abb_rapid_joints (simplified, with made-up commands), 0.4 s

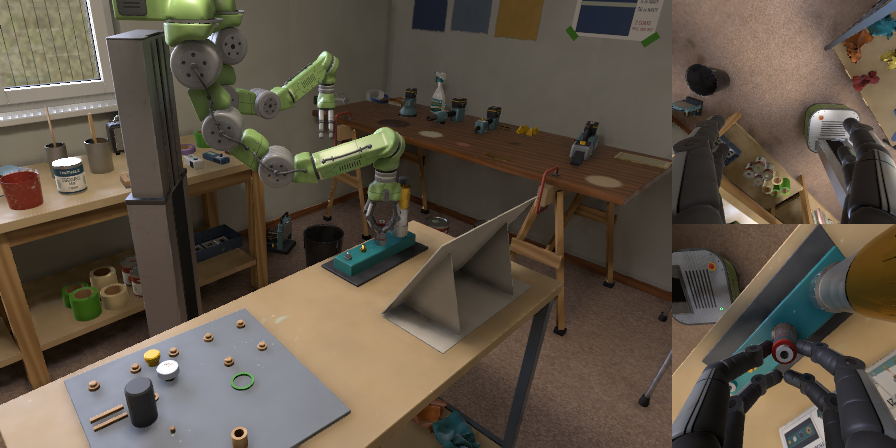R joints -4 17 21 69 128 137 134, 568 -163 114, 1 0 -100, 100 -4 1, 21, tips 18 -18 147, 18 19 147, -18 6 143, -18 -10 144. L joints 38 -11 77 52 107 163 159, 415 457 232, 0 0 -100, 0 -100 0, 126, tips 18 74 147, 18 -74 147, -18 -74 147, -18 74 147. Torso joints 809. Base. Camera 360 -1446 751, 5 90 -44, 100 -4 2
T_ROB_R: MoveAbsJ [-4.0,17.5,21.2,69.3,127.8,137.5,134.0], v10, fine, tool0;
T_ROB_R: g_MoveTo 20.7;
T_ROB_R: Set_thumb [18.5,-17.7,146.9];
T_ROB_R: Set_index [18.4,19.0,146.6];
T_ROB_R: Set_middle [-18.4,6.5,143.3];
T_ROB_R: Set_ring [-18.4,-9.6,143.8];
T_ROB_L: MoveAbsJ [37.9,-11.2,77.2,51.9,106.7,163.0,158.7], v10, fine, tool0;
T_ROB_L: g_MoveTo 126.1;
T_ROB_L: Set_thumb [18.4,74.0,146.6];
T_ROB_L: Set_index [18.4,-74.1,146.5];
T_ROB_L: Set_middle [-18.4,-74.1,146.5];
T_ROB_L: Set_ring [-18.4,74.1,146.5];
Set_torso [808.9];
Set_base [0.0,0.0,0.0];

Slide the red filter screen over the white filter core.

T_ROB_R: MoveAbsJ [-4.0,17.5,21.2,69.3,127.8,137.4,134.1], v10, fine, tool0;
T_ROB_R: g_MoveTo 23.8;
T_ROB_R: Set_thumb [18.1,-19.9,146.8];
T_ROB_R: Set_index [18.4,20.1,146.7];
T_ROB_R: Set_middle [-18.4,9.0,143.3];
T_ROB_R: Set_ring [-18.4,-12.1,143.8];
Set_base [-0.1,0.0,0.0];
